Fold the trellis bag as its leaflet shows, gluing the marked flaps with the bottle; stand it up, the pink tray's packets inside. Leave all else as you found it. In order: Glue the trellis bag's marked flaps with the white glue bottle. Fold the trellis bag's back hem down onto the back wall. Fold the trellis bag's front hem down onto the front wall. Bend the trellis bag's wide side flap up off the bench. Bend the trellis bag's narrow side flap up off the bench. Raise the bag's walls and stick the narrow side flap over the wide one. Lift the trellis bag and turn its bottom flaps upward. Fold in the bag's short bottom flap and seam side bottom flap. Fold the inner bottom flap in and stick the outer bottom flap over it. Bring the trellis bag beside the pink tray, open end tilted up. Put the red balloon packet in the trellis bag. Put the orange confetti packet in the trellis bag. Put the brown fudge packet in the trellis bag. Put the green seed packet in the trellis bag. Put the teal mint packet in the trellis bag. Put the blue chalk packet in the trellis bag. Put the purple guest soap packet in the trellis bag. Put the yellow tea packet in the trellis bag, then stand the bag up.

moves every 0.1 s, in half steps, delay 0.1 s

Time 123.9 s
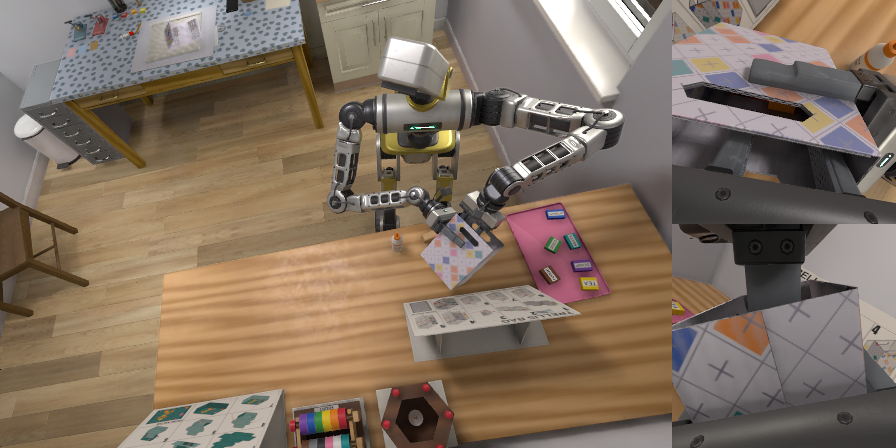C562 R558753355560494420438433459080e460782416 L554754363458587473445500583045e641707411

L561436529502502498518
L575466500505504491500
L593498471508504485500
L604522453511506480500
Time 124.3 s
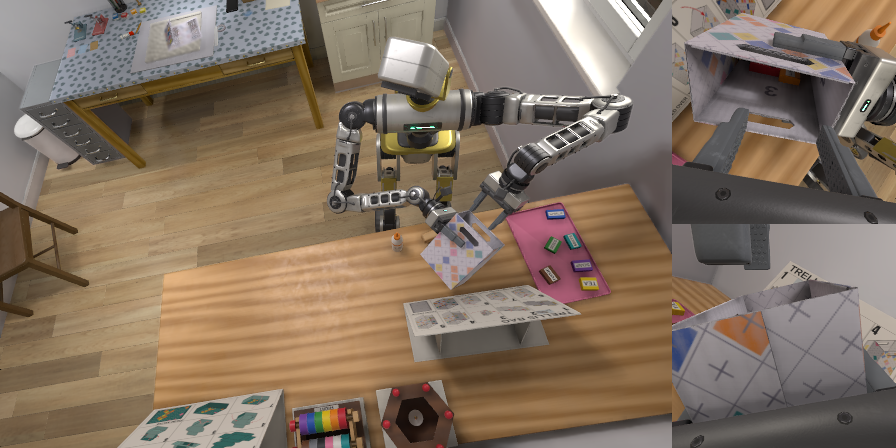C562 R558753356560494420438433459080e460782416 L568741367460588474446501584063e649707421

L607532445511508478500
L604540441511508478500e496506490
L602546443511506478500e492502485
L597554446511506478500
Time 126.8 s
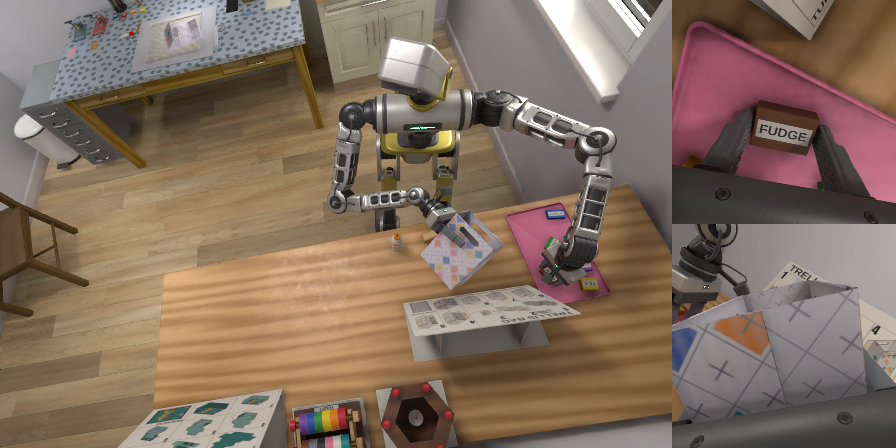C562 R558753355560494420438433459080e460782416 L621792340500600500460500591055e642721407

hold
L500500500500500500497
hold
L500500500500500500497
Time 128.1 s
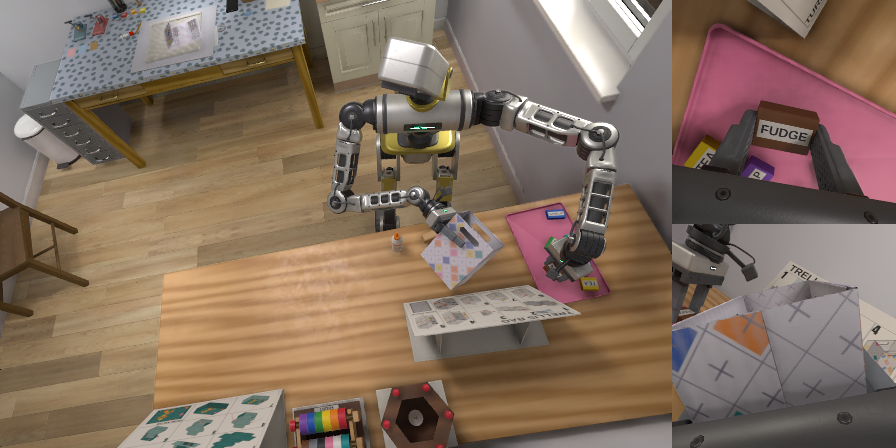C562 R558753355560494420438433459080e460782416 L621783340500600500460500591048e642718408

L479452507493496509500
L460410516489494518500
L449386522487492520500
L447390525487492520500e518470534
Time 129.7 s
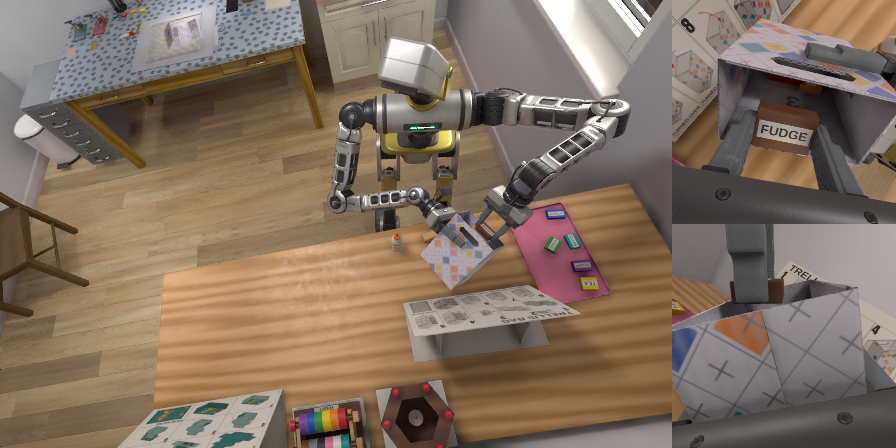C562 R558753355560494420438433459080e460782416 L566748359459587472445500584048e647708418

L466548477
L471540480
L482524487
hold
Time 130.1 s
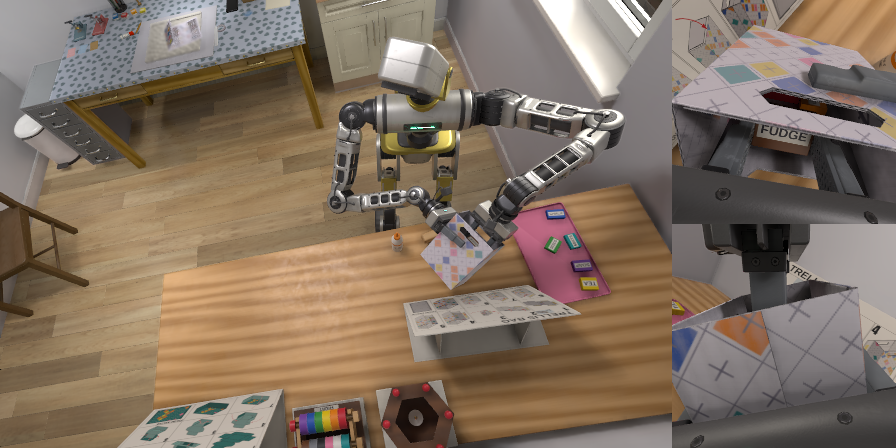C562 R558753355560494420438433459080e460782416 L559757354458587472445500584048e642709411

hold
hold
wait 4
L500500502500500500511
hold
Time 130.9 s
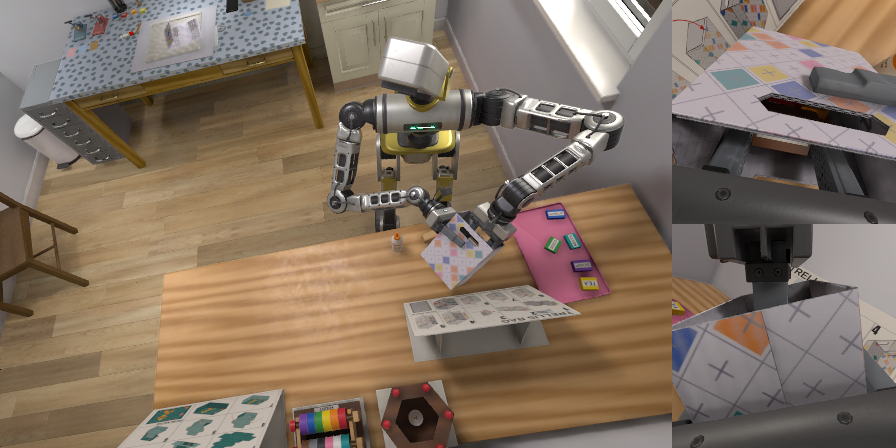C562 R558753355560494420438433459080e460782416 L559757354458587472445500584048e641709410

hold
hold
L513482508
L538450524
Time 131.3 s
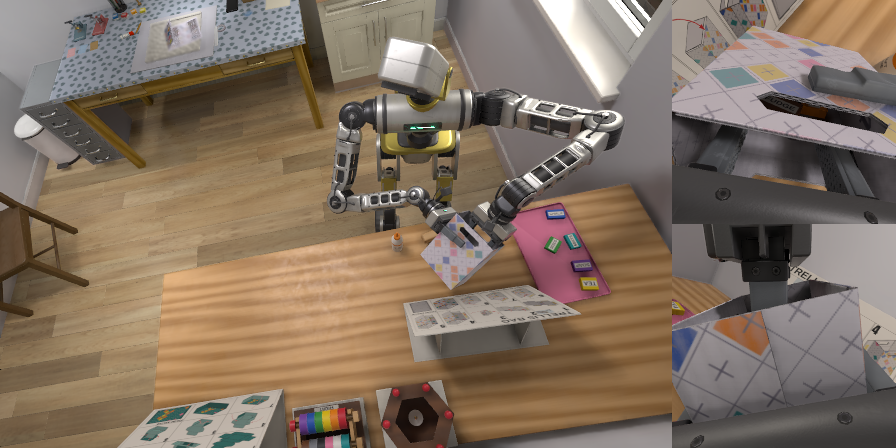C562 R558753355560494420438433459080e460782416 L559757354458587472445500584059e641709410

L559428537500500500488
L565426538
L580454530505496495500
L604492520514490488500e532512548
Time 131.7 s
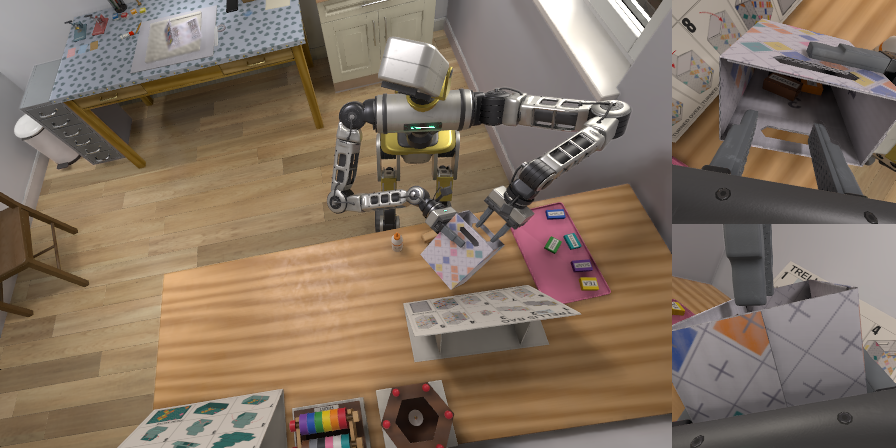C562 R558753356560494420438433459080e460782416 L569745360458586472445501583047e649709419

L623522511521484482500
L629538506523484480500
L626550504523484478500
L620560505521482478500
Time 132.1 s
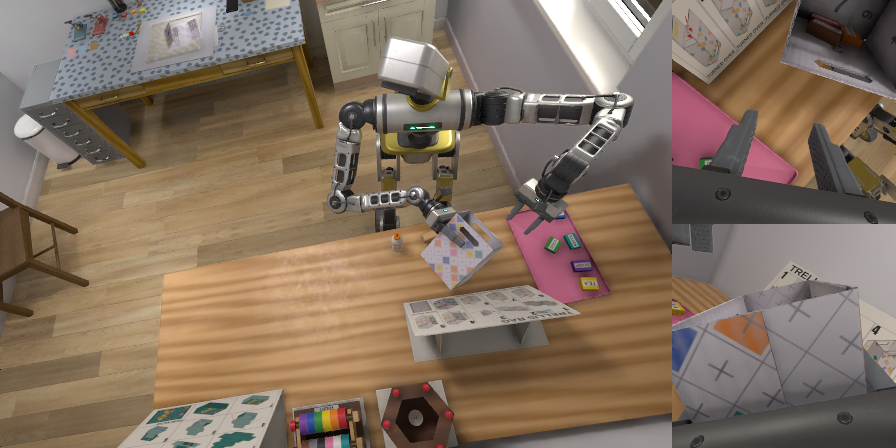C562 R558753355560494420438433459080e460782416 L593747363470593480437497578047e655713428

L610574505521482478500
L600590504521482476500
L590604504518482475500e505516505
L582610505517482477500
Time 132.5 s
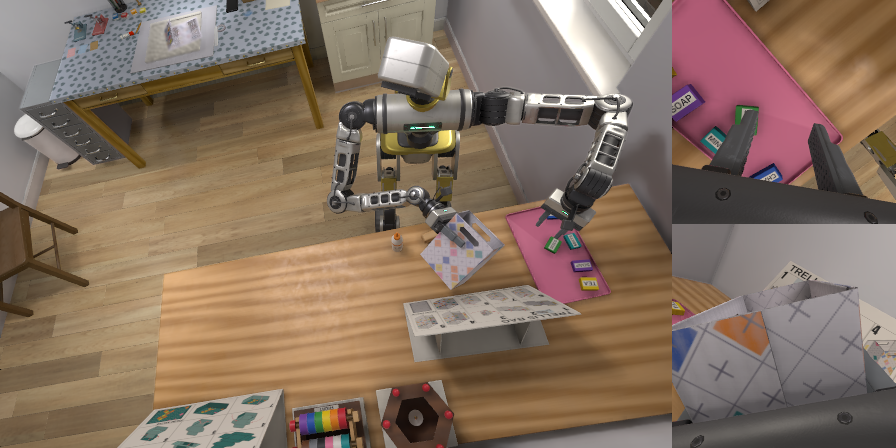C562 R558753356560494420438433459080e460782416 L617762364487599491427496569047e657719431

L559586505513486482500
L529544502
L506510499
hold
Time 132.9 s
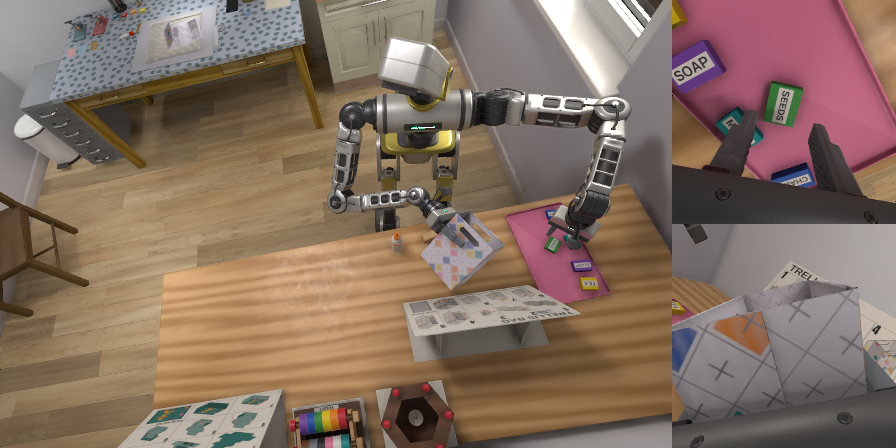C562 R558753355560494420438433459080e460782416 L629779365500600500421500561047e658721431

hold
L500530498500500500503
L499558496500500500497
L502562498500500500497
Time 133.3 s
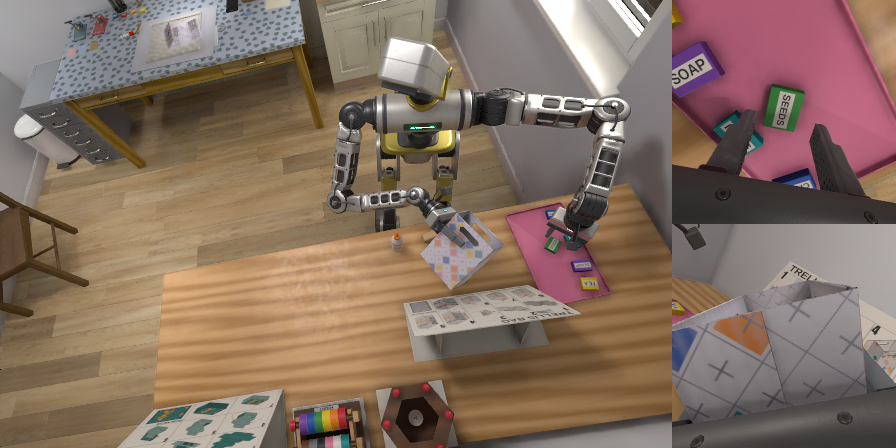C562 R558753356560494420438433459080e460782416 L629783364500600500421500561050e658722431

L500546500500500500497
L500526500
L500508500500500500497
hold
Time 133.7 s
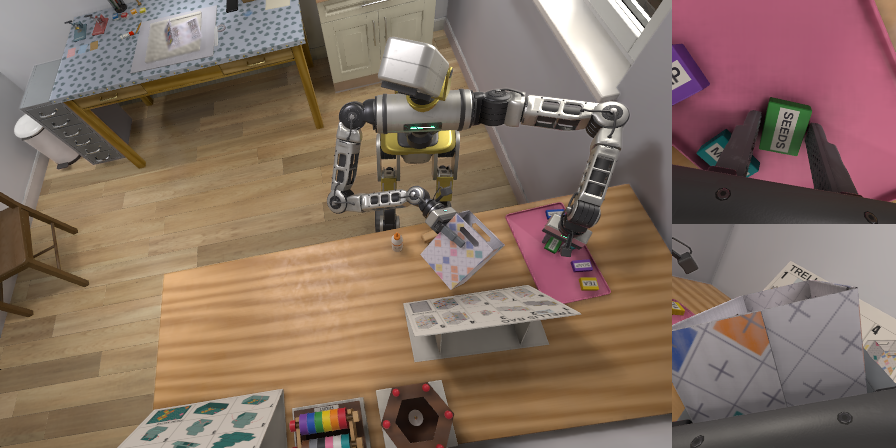C562 R558753355560494420438433459080e460782416 L629792364500600500421500561042e657724429

L500498500500500500497
hold
L500500500500500500497
hold
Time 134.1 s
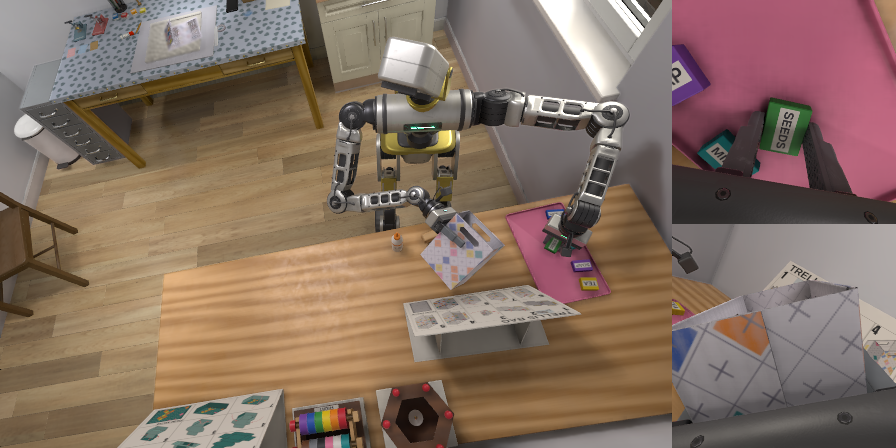C562 R558753355560494420438433459080e460782416 L629791364500600500421500561035e657724429

L500494500
L500466500
L500438500
L500450500
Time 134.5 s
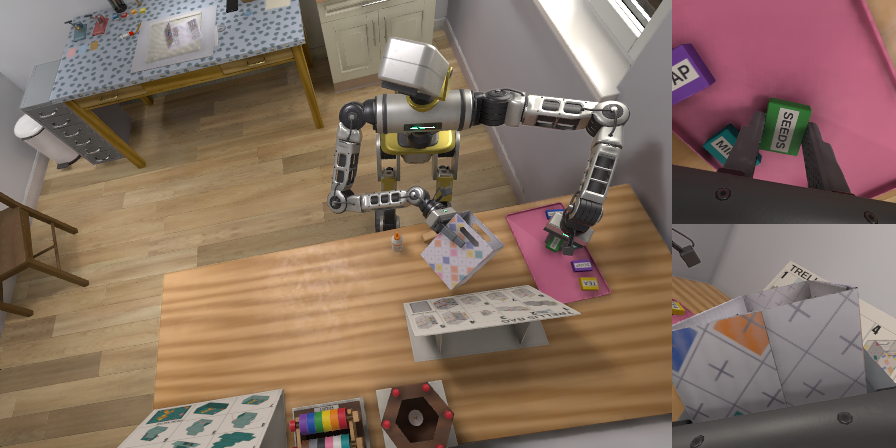C562 R558753355560494420438433459080e460782416 L629787364500600500421500561034e657724430

hold
hold
hold
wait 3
L500502500
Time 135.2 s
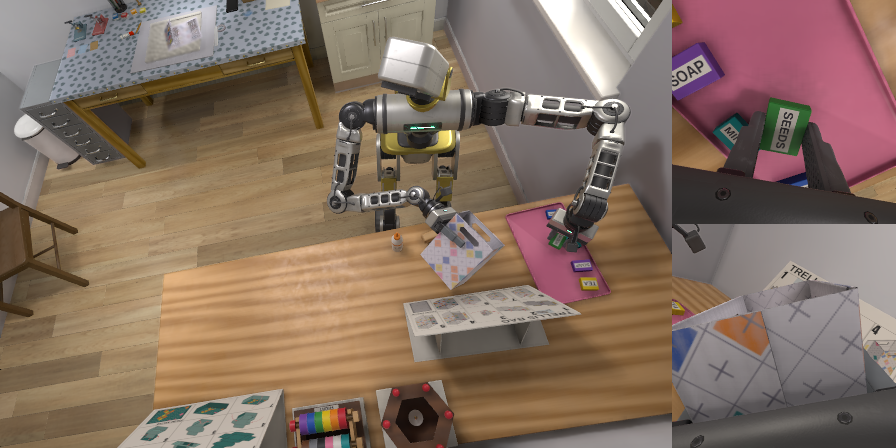C562 R558753355560494420438433459080e460782416 L629782364500600500421500561034e658723430

hold
hold
hold
L472450502493506507500
L446402505486512514500e502480514
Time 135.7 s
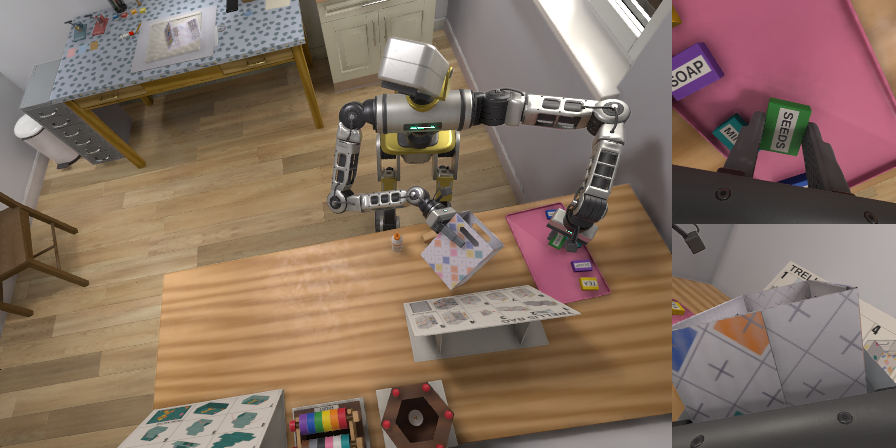C562 R558753355560494420438433459080e460782416 L629783364500600500421500561034e657723430

L432380507485516519500
L430386507485516521500
L422398508485516521500
L412410510485514519500
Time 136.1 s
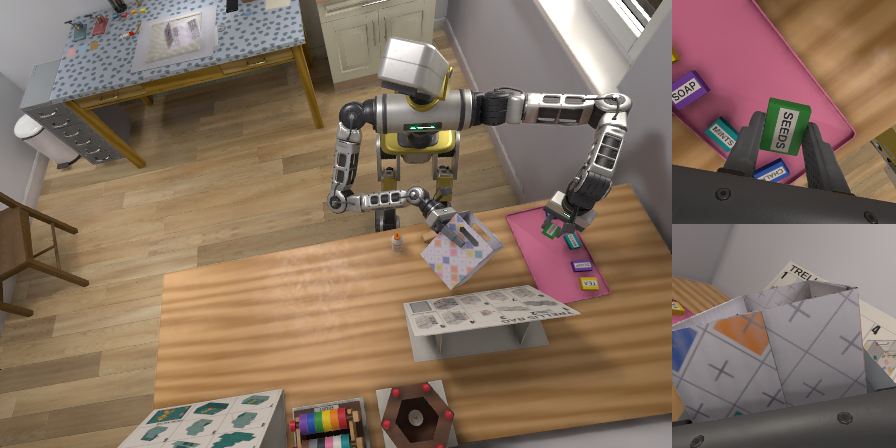C562 R558753356560494420438433459080e460782416 L618763365489599492427498568034e658719433

L397428512484514517500
L385444512482514517500e487472484
L377460516482514517500e483468480
L371470517483514519500e480468475
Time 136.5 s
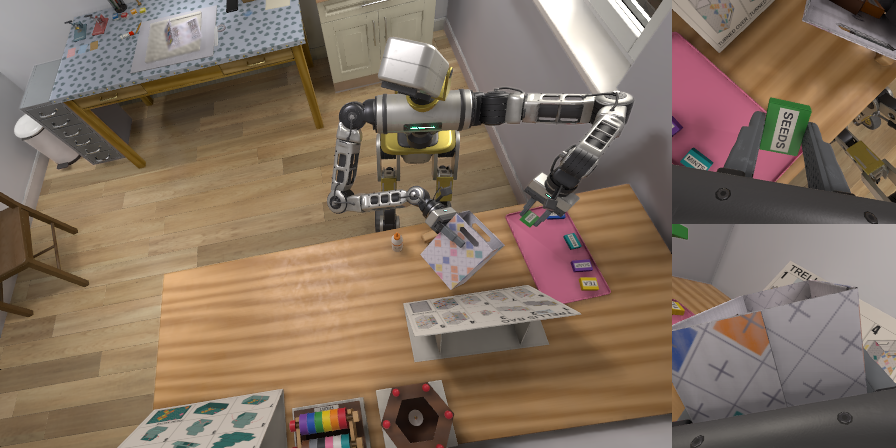C562 R558753355560494420438433459080e460782416 L599746367475595482435497576034e656714430

L372480512482514517500e475470468
L383494504484512515500e469474460
L409522488491508509500e469482458
L433548474
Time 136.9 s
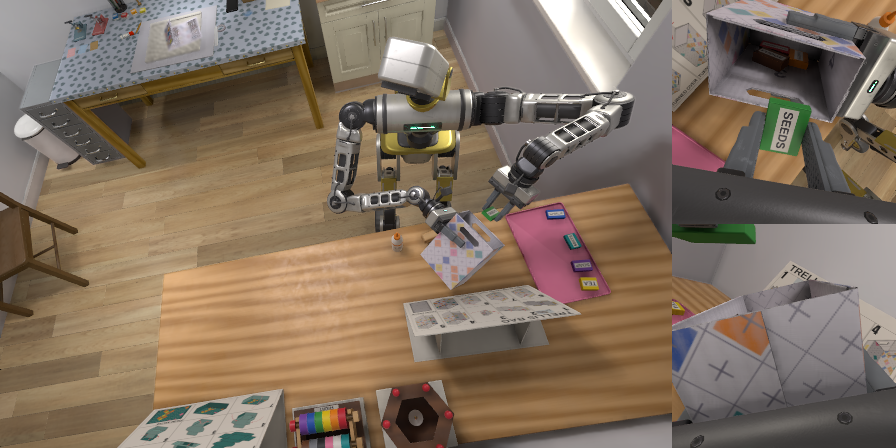C562 R558753356560494420438433459080e460782416 L569740371461588473444501583034e650707423

L451560469
L457558470
L463552473
L468544477
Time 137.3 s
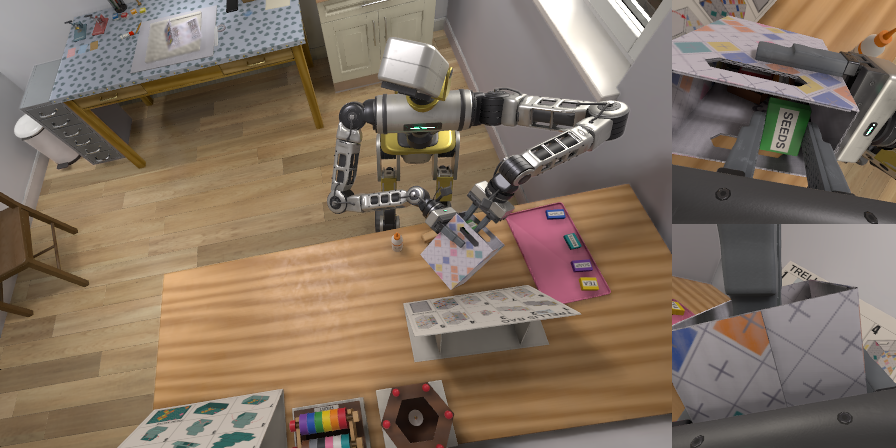C562 R558753355560494420438433459080e460782416 L558749366459587473445500584034e643706414

L481528485
L493510495
hold
hold
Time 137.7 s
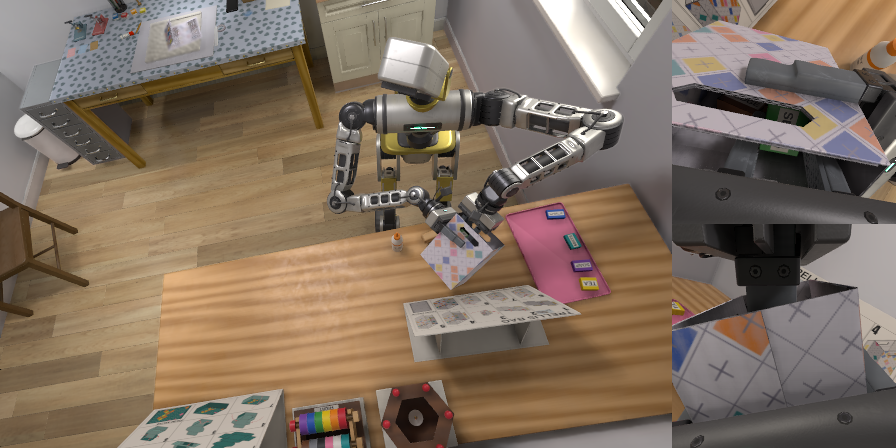C562 R558753355560494420438433459080e460782416 L552757362459587473445500584034e640707409

hold
hold
L500500500500500500511
hold
hold
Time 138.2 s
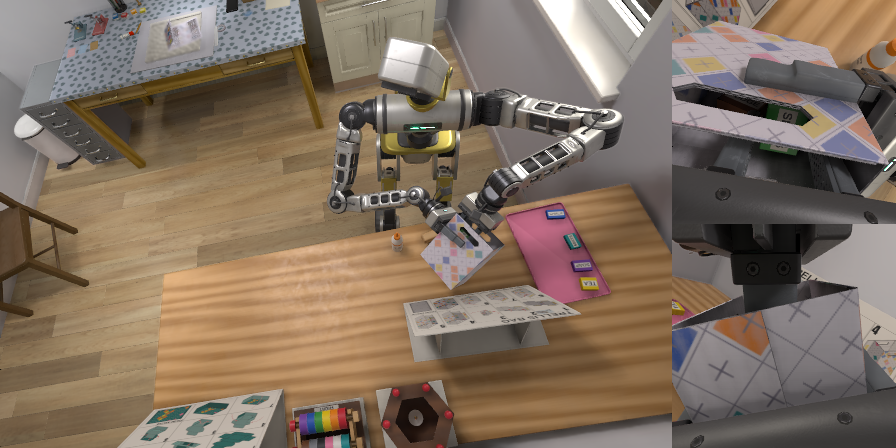C562 R558753355560494420438433459080e460782416 L552757362459587473445500584045e640707410

hold
L513484508
L536454523
L552432534
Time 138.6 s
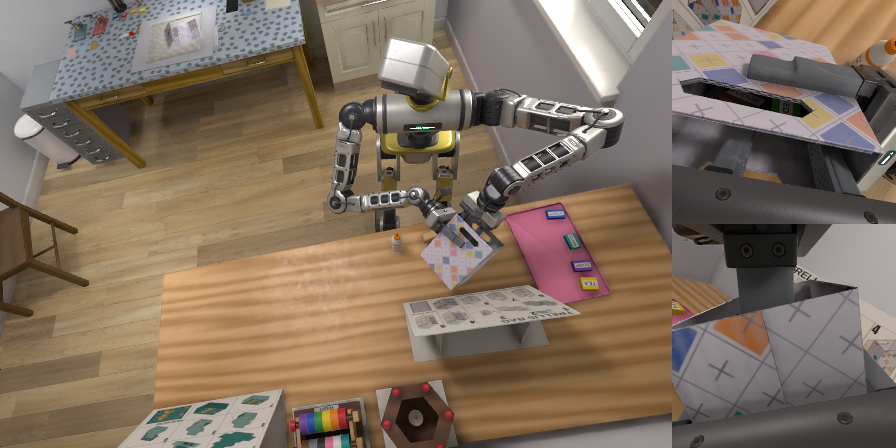C562 R558753355560494420438433459080e460782416 L554754363459587473445500583045e640707410

L559428537
L571448529501502496515e539506555
L590476516504508489500e536516549
L608504505506512485500e534528545
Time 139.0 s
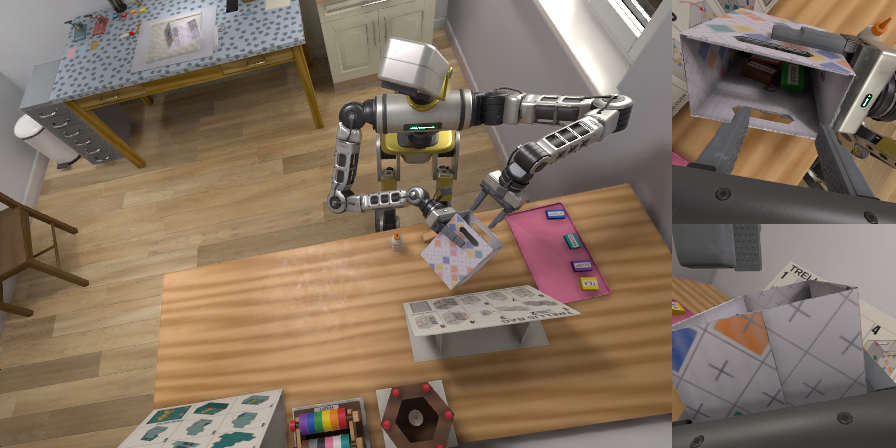C562 R558753356560494420438433459080e460782416 L568742370460588473446501584060e649707421

L619520497507514481500
L623528495507514479500
L625530494509514478500
L624534492509514478500
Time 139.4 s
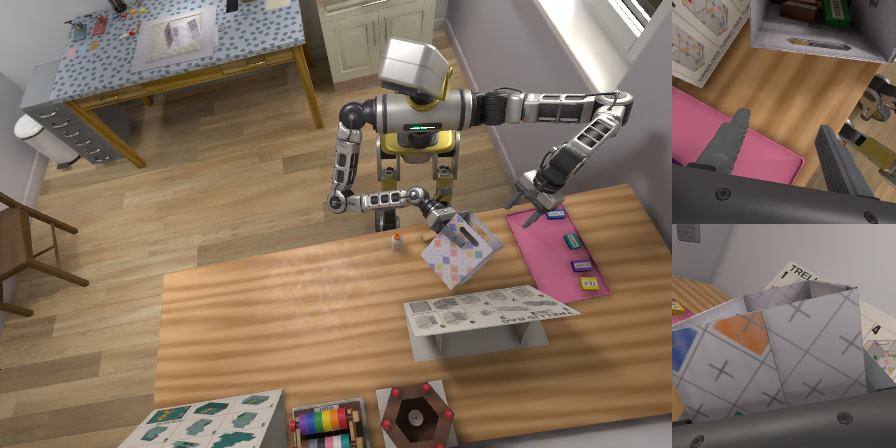C562 R558753355560494420438433459080e460782416 L593746369470593481455504589060e656714430

L620538493507514479500
L614548494507514479500
L609558495509514478500
L601570496511514480500e506514513
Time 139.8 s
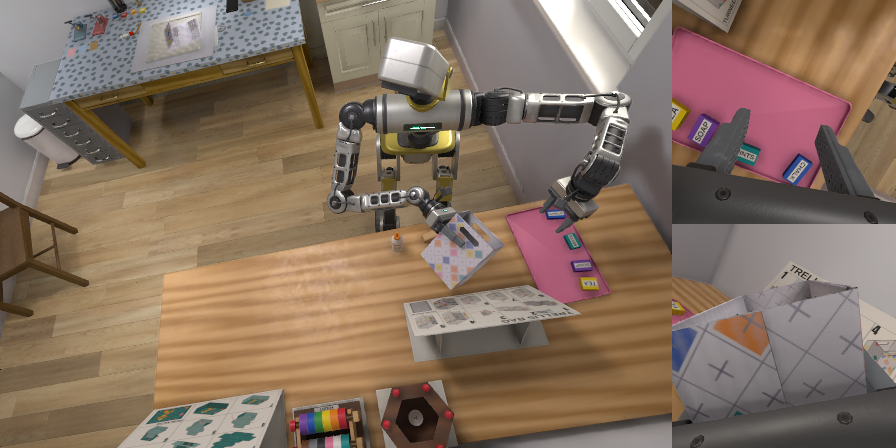C562 R558753356560494420438433459080e460782416 L615753368480597487464505593060e659720436

L592582495509514480500
L587588496509514480500
L585594497509516480500
L564572498508512485500
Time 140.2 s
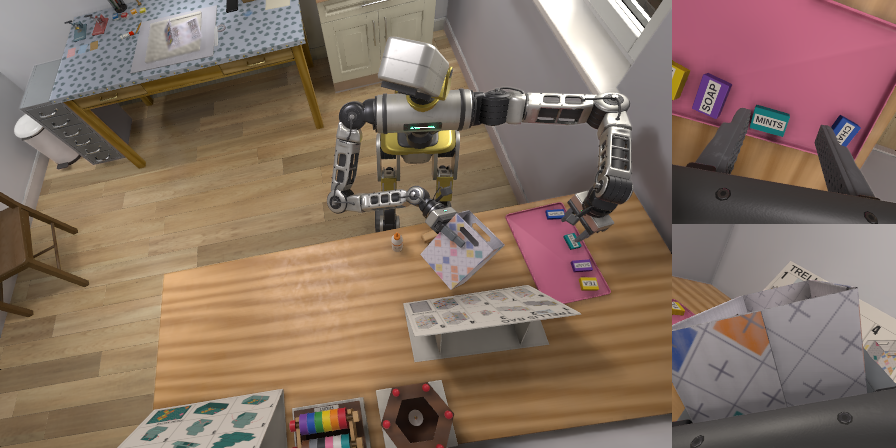C562 R558753356560494420438433459080e460782416 L638772367495600497476501597060e660724438

L532536499
hold
hold
L498498500500500500500
L500514498
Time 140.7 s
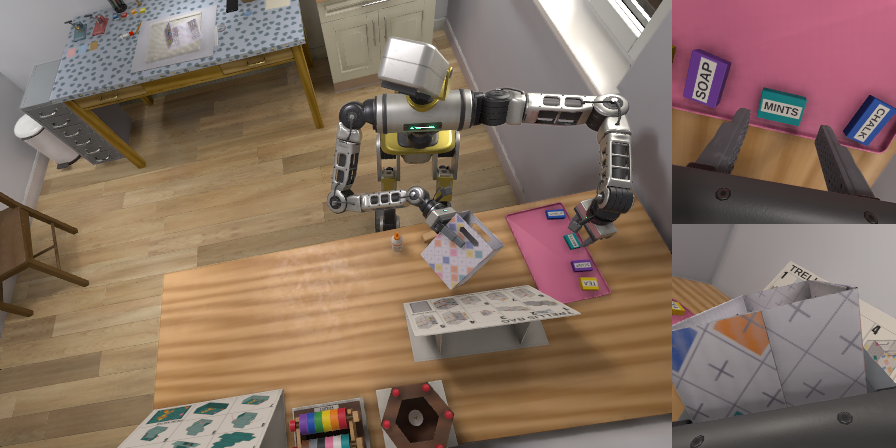C562 R558753355560494420438433459080e460782416 L644779367500600500480500598060e660725437

L501544496
L504562497500502500497
L502556500
L500536500500500500497
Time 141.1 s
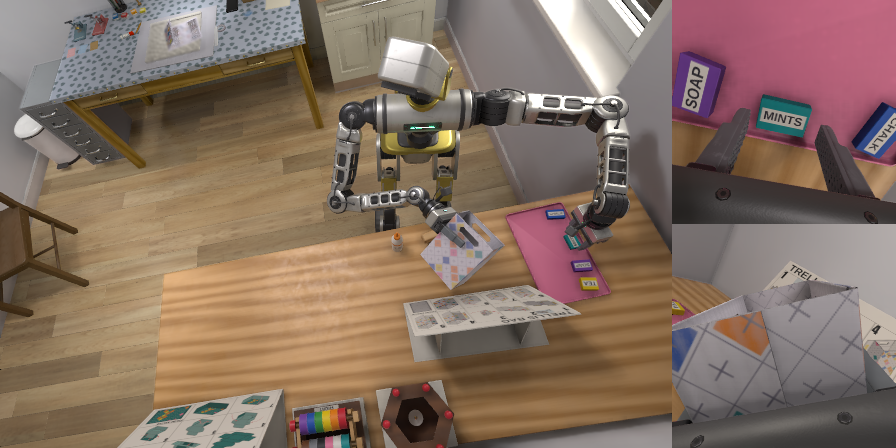C562 R558753355560494420438433459080e460782416 L644787366500600500481500598057e660726436

hold
L500502500500500500497
hold
L500500500500500500497
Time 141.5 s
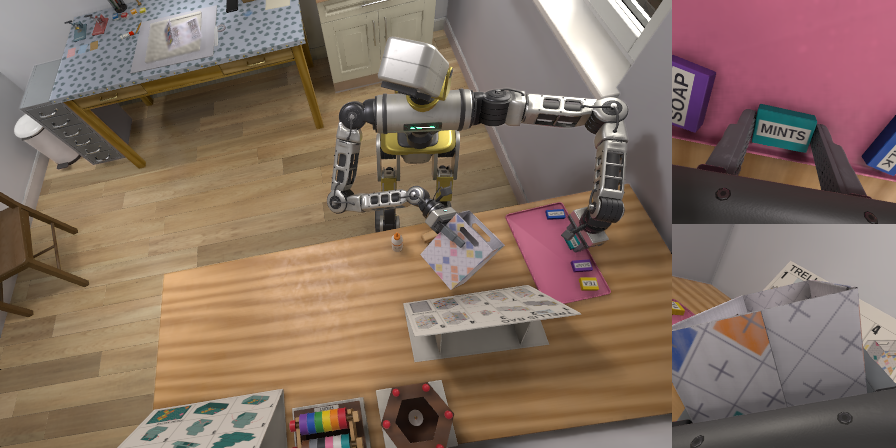C562 R558753355560494420438433459080e460782416 L644792366500600500481500598051e660727436

hold
L500500500500500500497
hold
L500482500
L500448500
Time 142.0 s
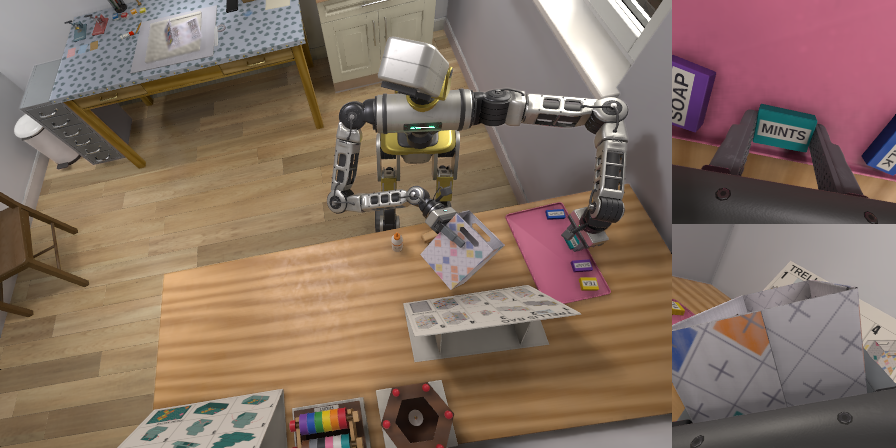C562 R558753355560494420438433459080e460782416 L644792366500600500481500598048e660727436

L500440500
L500466500
hold
L500500500
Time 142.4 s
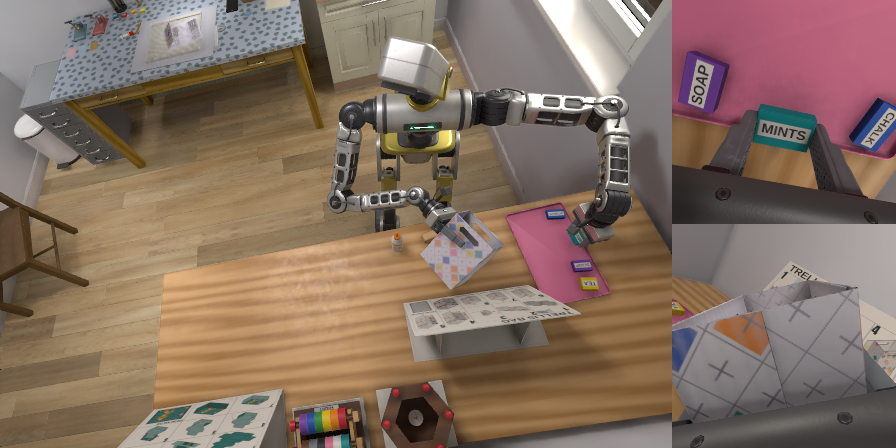C562 R558753356560494420438433459080e460782416 L644783366500600500481500598048e660726437

hold
L484474499497496505500
L455428497492490511500e499482504
L432392495491484518500
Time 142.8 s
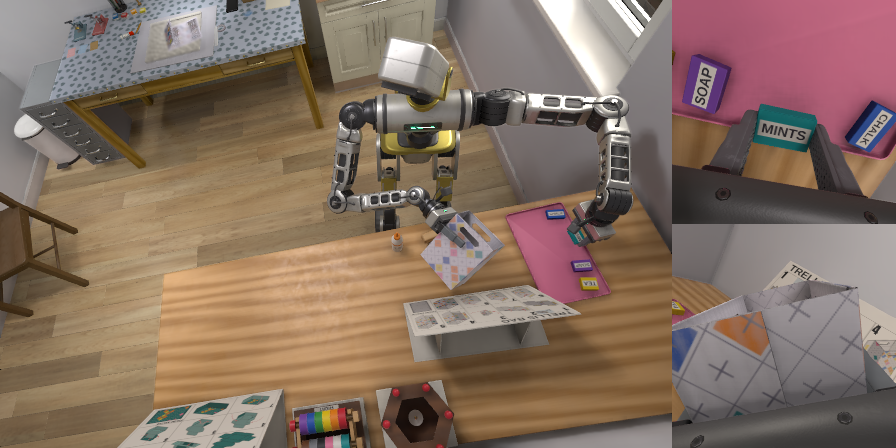C562 R558753355560494420438433459080e460782416 L642779366497600498479501598048e660726437

L424382494489482520500
L418392495489484520500
L412404496489484520500
L400420496491484522500
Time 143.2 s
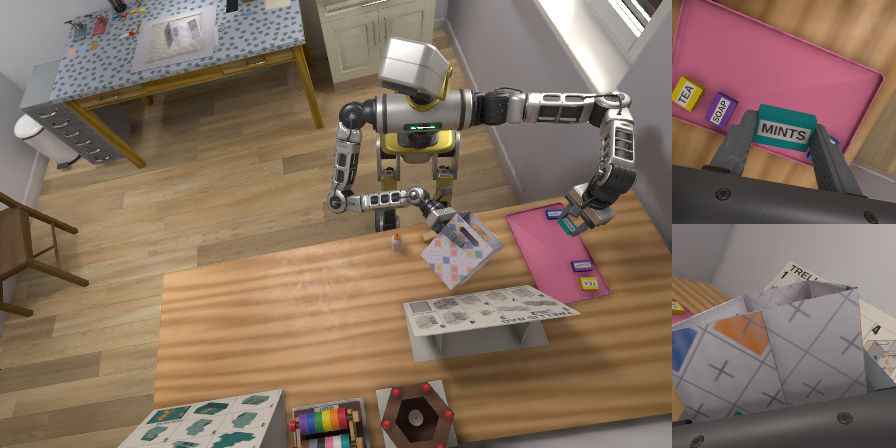C562 R558753355560494420438433459080e460782416 L625755365484598489467505594048e659721436

L386440494494484523500
L373456492494484523500
L367466493492484524500e481468473
L363472493492484524500e477464469
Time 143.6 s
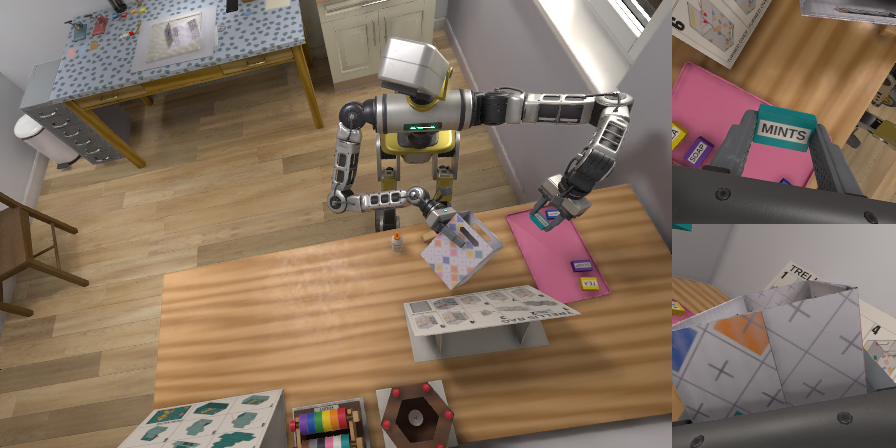C562 R558753355560494420438433459080e460782416 L600743364471594481455504589048e657715431

L363476493492484524500e472464464
L376494487495488519500
L403520479496492513500
L429544471
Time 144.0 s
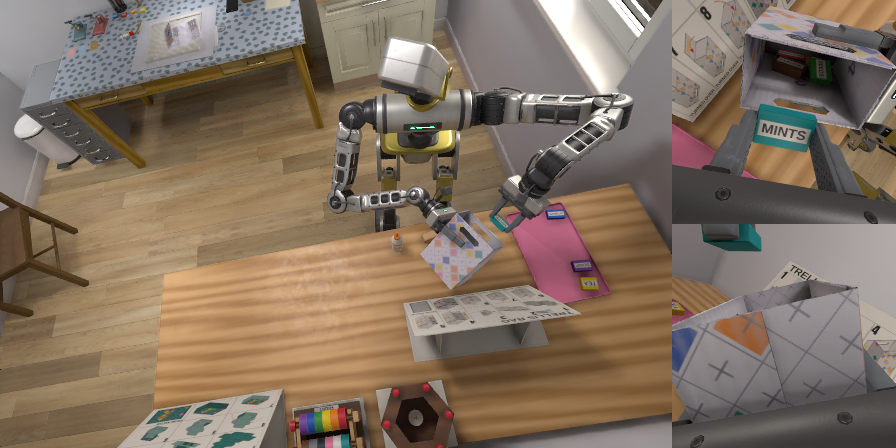C562 R558753356560494420438433459080e460782416 L576739363461588474446501584048e651708423

L444560466
L452562467
L461554472
L474536480
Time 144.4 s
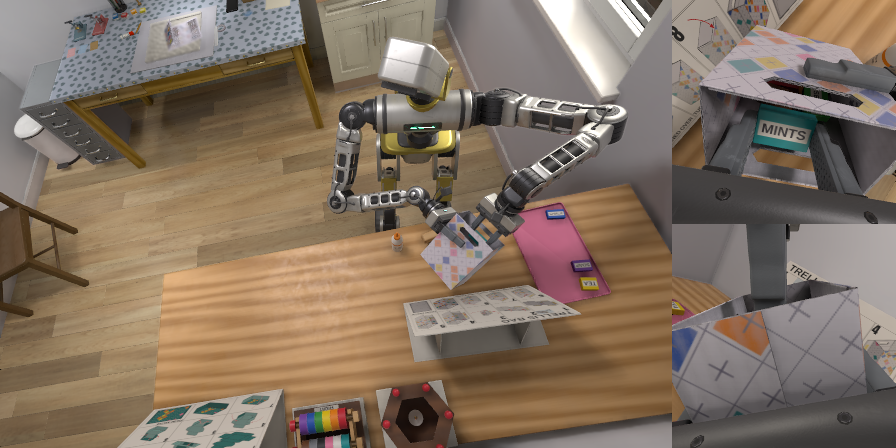C562 R558753355560494420438433459080e460782416 L562752356459587473445500584048e644707413

L489518492
L498504498
hold
hold
hold
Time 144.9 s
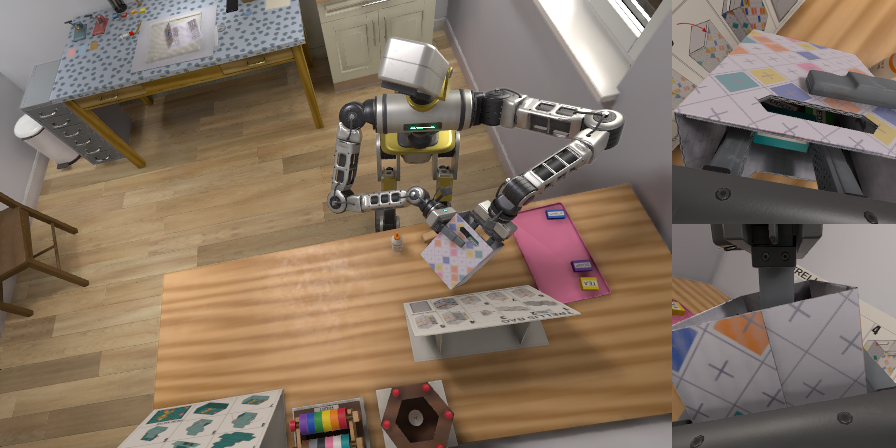C562 R558753356560494420438433459080e460782416 L559755354459587472445500584048e641708410

L500500500500500502511
hold
L505494503
L525466516
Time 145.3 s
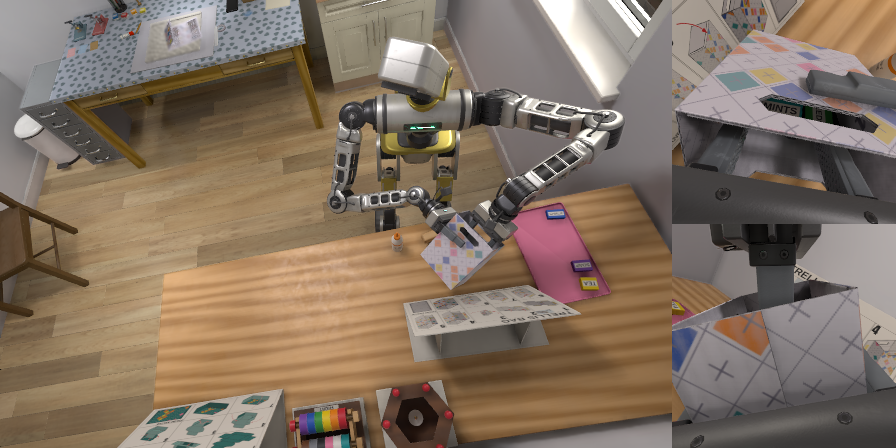C562 R558753355560494420438433459080e460782416 L559755354458587473445500583059e641709410

L547438531500500498485e532488546
L565430540e539492557
L572444543501504496500
L590478546502512488500
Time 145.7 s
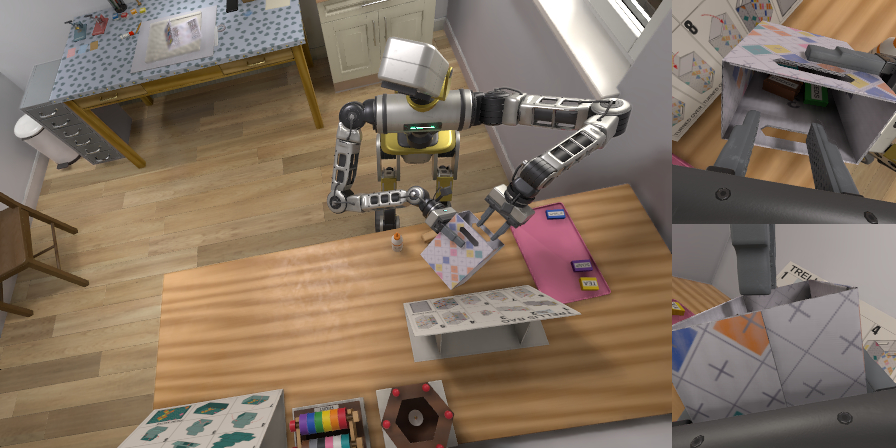C562 R558753356560494420438433459080e460782416 L570743360459587472445501584044e647707418

L609510549505522479500
L622528552506526477500
L624534551506526475500
L622538552506524473500
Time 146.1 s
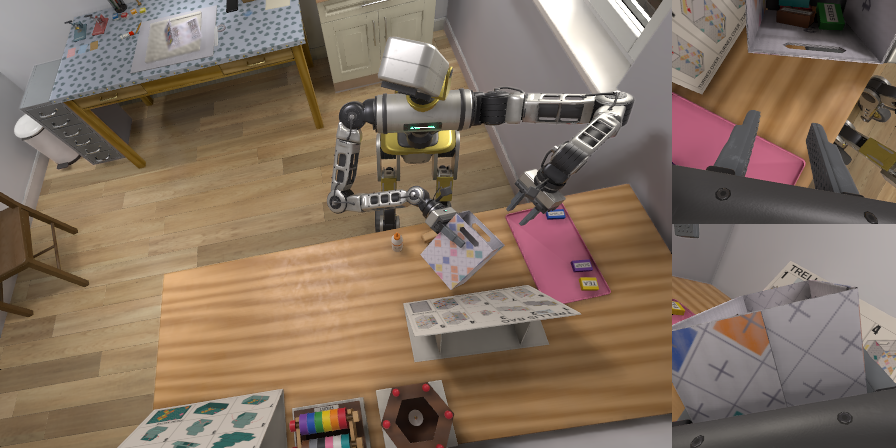C562 R558753355560494420438433459080e459782416 L593745371467592480459505591044e656714431

L619542550506526475500
L613554547506526475500
L606566542508526474500
L595580539510526476500
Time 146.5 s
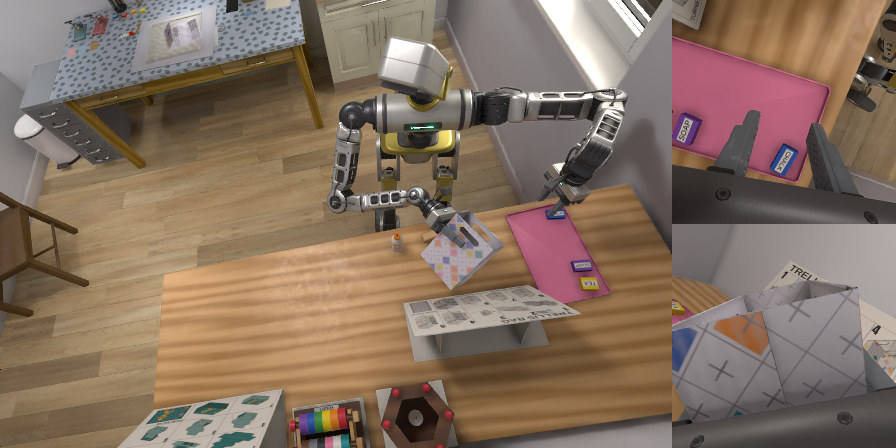C562 R558753355560494420438433459080e459782416 L617755381481598488477508597044e662725443

L589592536511526478500
L585600535511526478500e501538544
L576596532511526478500e500534540
L548560521508516487500e500522522
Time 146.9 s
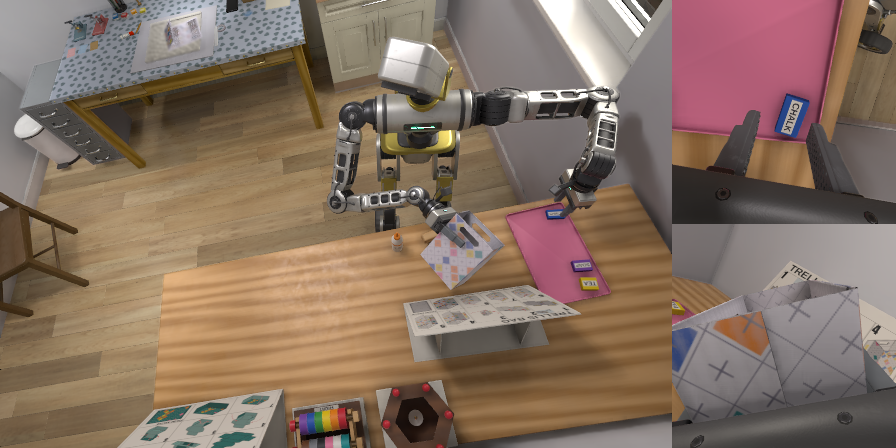C562 R558754356560494420438433459080e460782416 L636774388496600498497502600044e663734454

R500498500 L517520507
L502502500500500498500
hold
hold
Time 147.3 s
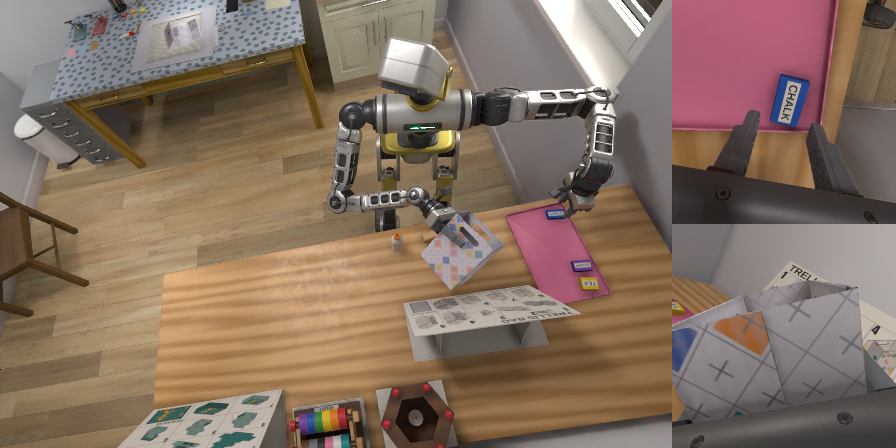C562 R558753355560494420438433459080e460782416 L640779390500600500502500600044e663736457

L498530500
L498558500500502500497
L500562502
L500546500500500500497
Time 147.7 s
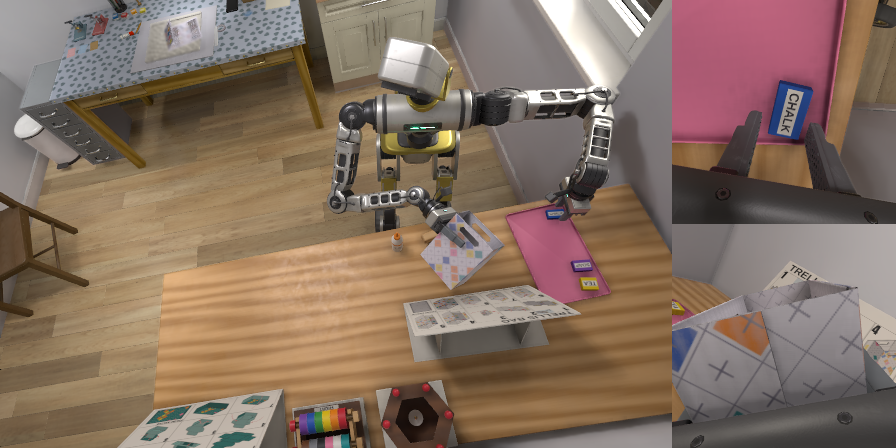C562 R558753355560494420438433459080e460782416 L639787390500600500503500600041e663737458

L500524500
L500508500500500500497
hold
L500500500500500500497
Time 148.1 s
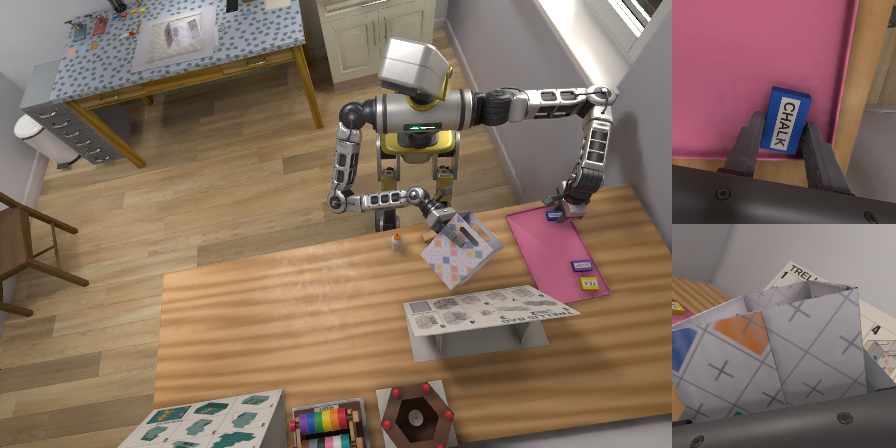C562 R558753355560494420438433459080e460782416 L639792390500600500502500600035e663737458

hold
L500500500500500500497
hold
L500494500
L500464500
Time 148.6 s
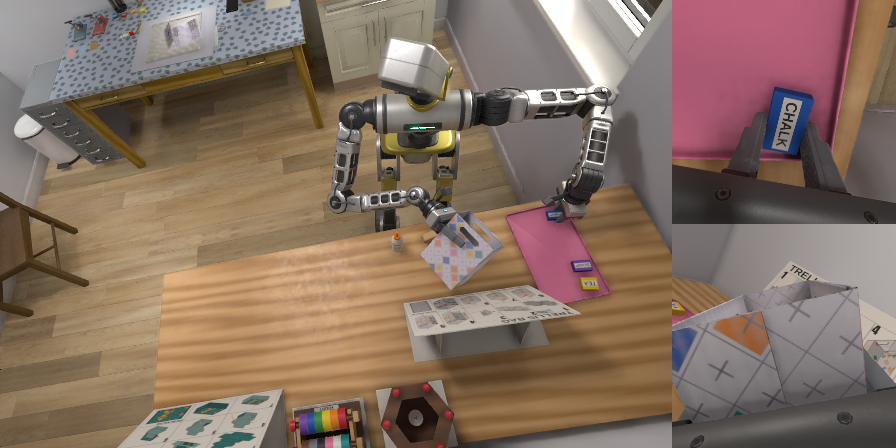C562 R558753355560494420438433459080e460782416 L639792390500600500502500600031e663737458

L500438500
L498452500
L500482500
L500498500
